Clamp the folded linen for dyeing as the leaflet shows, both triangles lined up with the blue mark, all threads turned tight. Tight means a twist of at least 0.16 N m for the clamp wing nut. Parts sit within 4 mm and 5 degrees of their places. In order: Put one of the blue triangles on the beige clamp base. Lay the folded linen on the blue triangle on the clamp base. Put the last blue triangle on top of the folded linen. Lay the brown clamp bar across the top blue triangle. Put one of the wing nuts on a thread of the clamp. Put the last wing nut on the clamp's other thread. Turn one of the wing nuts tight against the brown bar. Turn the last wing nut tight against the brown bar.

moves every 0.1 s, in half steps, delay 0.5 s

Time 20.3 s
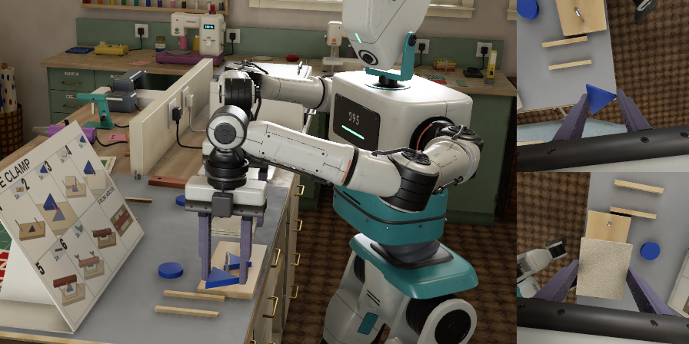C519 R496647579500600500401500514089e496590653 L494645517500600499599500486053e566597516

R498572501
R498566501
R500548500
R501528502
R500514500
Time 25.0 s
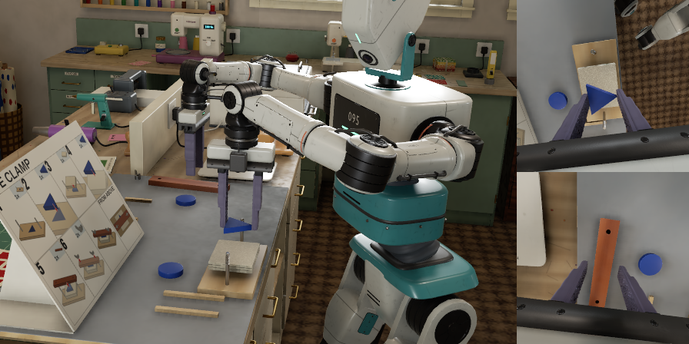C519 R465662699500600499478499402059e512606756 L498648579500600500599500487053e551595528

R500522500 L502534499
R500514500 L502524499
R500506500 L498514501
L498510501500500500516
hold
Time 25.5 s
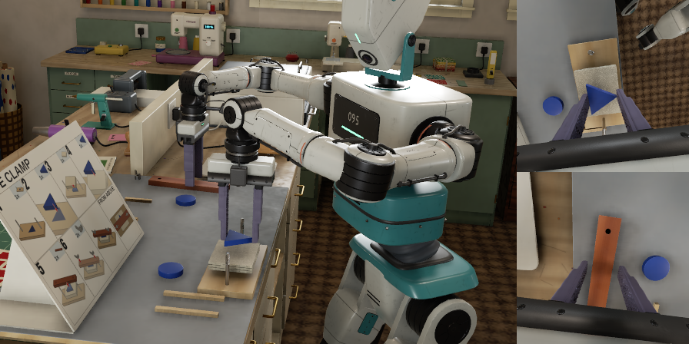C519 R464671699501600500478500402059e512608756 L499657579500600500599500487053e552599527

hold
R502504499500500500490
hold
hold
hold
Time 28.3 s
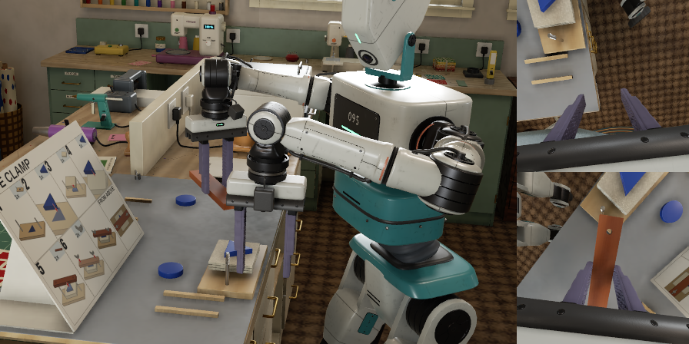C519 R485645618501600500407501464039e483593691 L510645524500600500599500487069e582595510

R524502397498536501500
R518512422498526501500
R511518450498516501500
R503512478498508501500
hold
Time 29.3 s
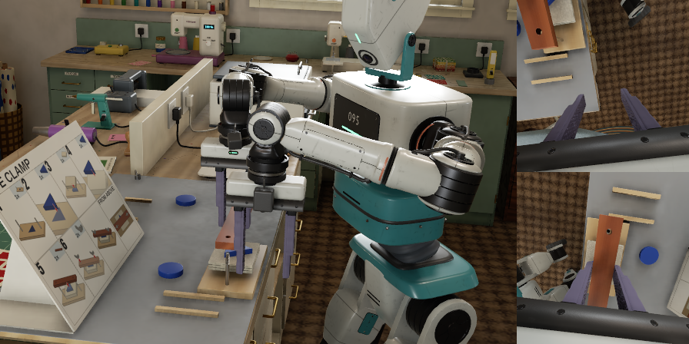C519 R496646576501600500401501514039e498590650 L510645524500600500599500487069e582595510

R500526500
R499522498
R500520500
R500522500
R500524500
R500526500
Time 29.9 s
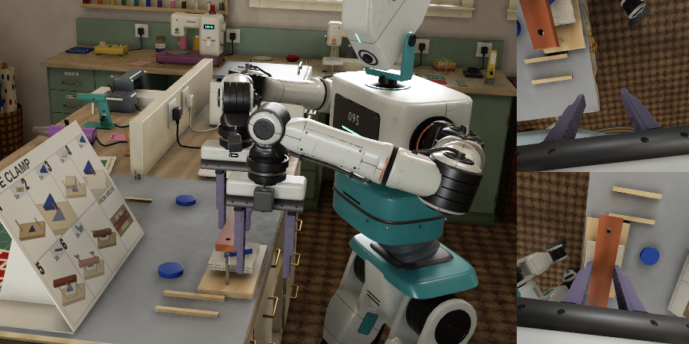C519 R496649576501600500401501514039e498592650 L510645524500600500599500487069e582595510

R500520500
R500512500
R500506500500500500516
hold
hold
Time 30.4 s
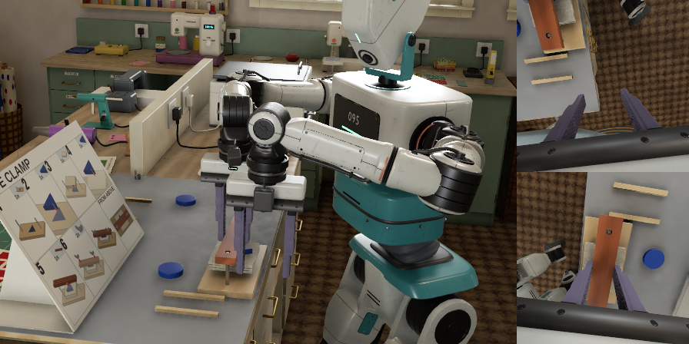C519 R496655576501600500401501514039e497596651 L510645524500600500599500487069e582595510

hold
hold
hold
hold
hold
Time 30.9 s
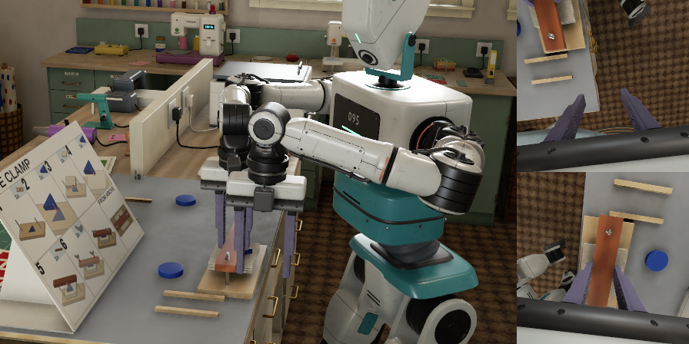C519 R496658576501600500401501514055e497597651 L510645524500600500599500487069e582595510

R497472505
R492446515500502500500
R477450546500510500500
R460470577500516500500
R450482591500518500500
R451490593500518500500
R453496592502518499500
R453498592502518499500e479494587
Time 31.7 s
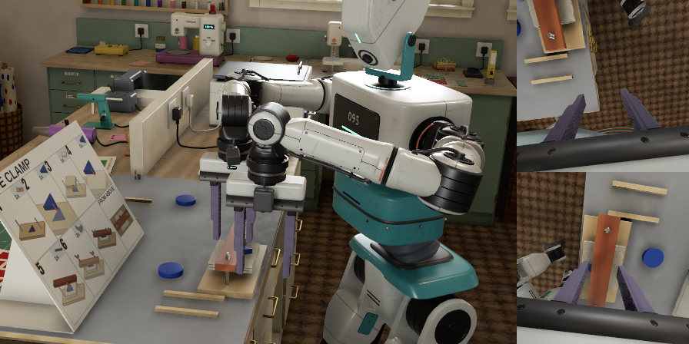C519 R495651578501600500401501515055e494592655 L510645524500600500599500487069e582595510

R453500592502518499500
R451500593502518499500
R451504593502518499500
R451504593502518499503
R453504592502518499500
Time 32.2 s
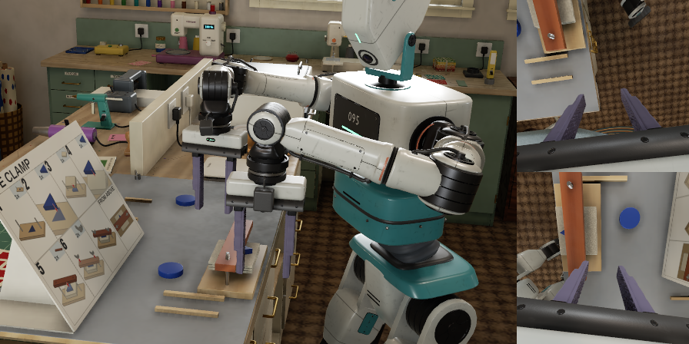C519 R481647603500600499405500532055e485591680 L510645524500600500599500487069e582595510

R453504592500518500500
R451506593500518500500
R450506591502518499500
R452508590502518499500
R452508590500518500500
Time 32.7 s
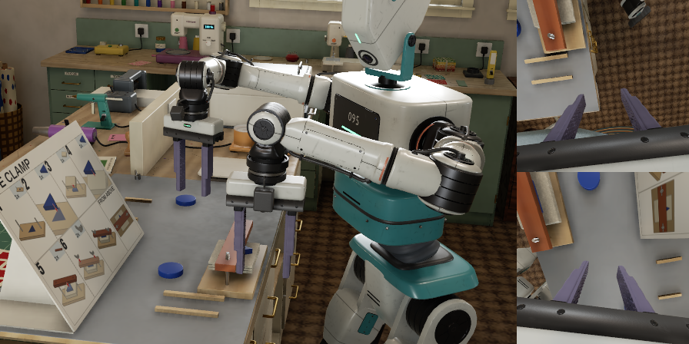C519 R468647629500600500412500548055e484593704 L510645524500600500599500487069e582595510

R451508593500518500500
R451508593502518499500
R453508592503518501500
R453510592503518501500e519502538
R453512592500518500500e517500532
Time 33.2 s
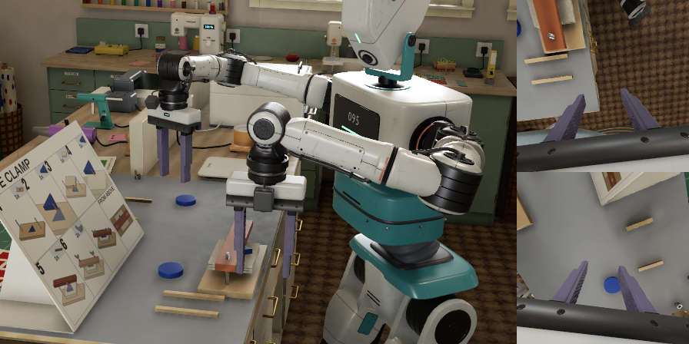C519 R455649654501600499422501563058e488596722 L510645524500600500599500487069e582595510

R450512591500518500500
R450512591501518502500
R452516590501518502500
R452520590501518502500
R455524585503516501500
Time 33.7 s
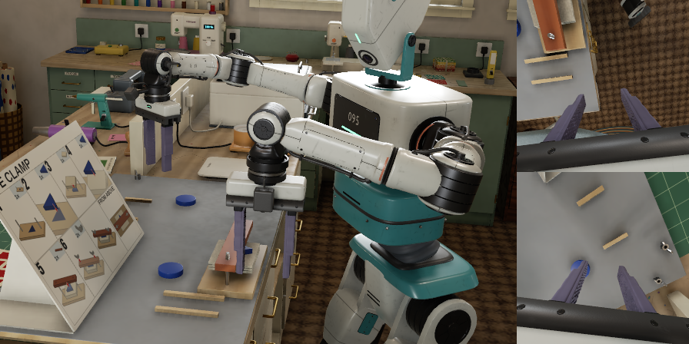C519 R441652680501600500434501575058e493598734 L510645524500600500599500487069e582595510

R467528564502512499500
R479526539501508502500
R489516516
R497504505
hold
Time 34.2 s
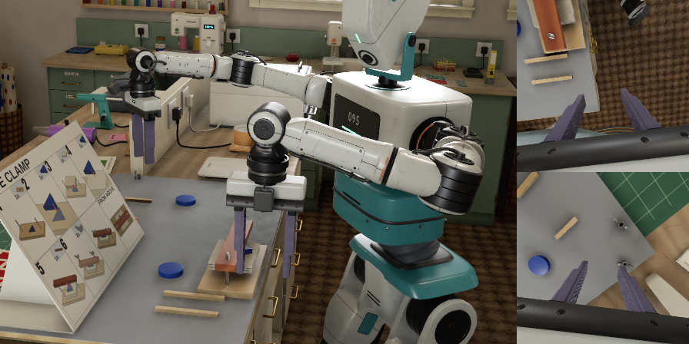C519 R428657705501600499448501585058e495600737 L510645524500600500599500487069e582595510

hold
R499522498
R499544496500502500500
R499544498
R499532498500500500475
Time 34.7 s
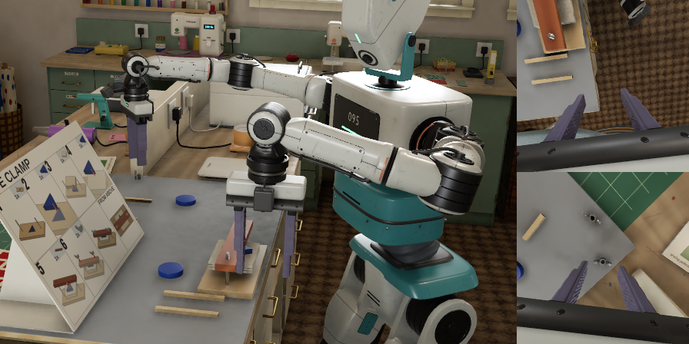C519 R424661712500600499452501588058e495602737 L510645524500600500599500487069e582595510

R500522500
R500514500
hold
R500502500
hold
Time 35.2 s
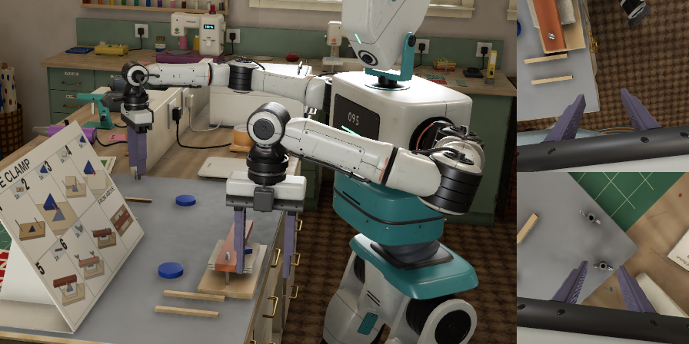C519 R424669712500600500453500588058e495605737 L510645524500600500599500487069e582595510

hold
R500502500499500498490
hold
hold
R503472495
R508442485500496500500
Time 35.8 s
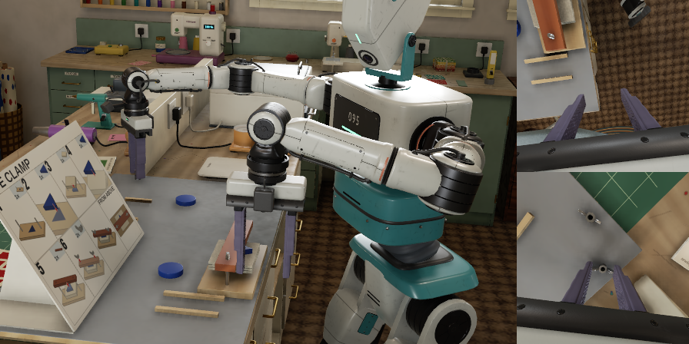C519 R424671712500600500453500588041e495605737 L510645524500600500599500487069e582595510

R518436454501486502500
R531448422500478500500
R536460408500476500500e490480484
R538468405499474498500e491480480
R539472402499472498500
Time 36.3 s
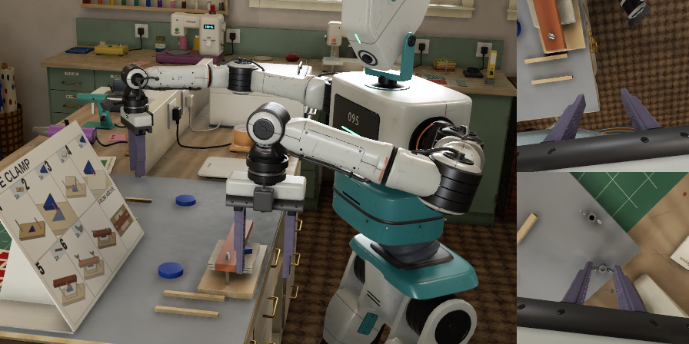C519 R425665711501600499452501588040e494603737 L510645524500600500599500487069e582595510

R541474402499474498500
R541476402500474500500
R539478402498472501500
R539478402497472499500
R541480402499474498500
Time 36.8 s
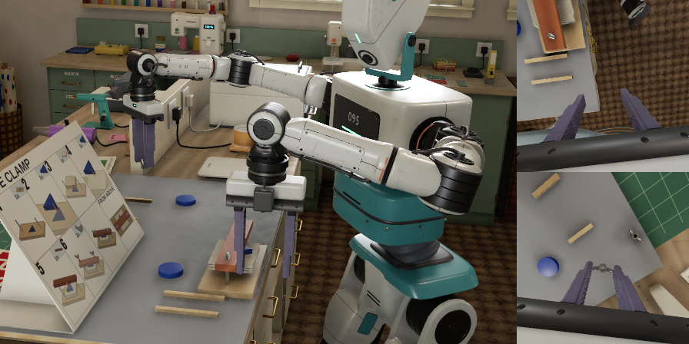C519 R434654686500600500433500574040e492598732 L510645524500600500599500487069e582595510

R540480400500474500500 L500500500
R540480400500472500500
R541482402500472500500
R539484402497474499500e491482429
R539486402497474499500
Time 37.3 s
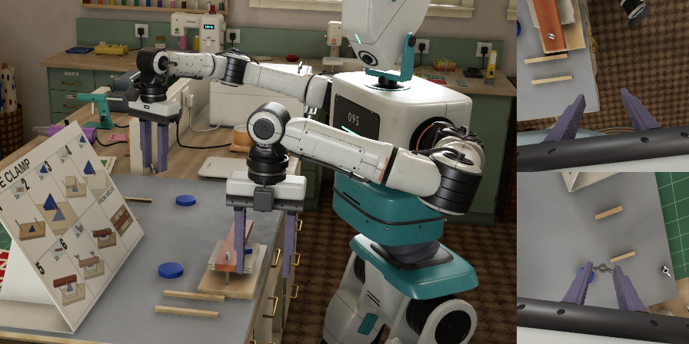C519 R445648659501600500416500554040e487595720 L510645524500600500599500487069e582595510

R539486402498472501500
R540486400498472501500
R540488400500472500500
R540490400500472500500
R540492400498474501500
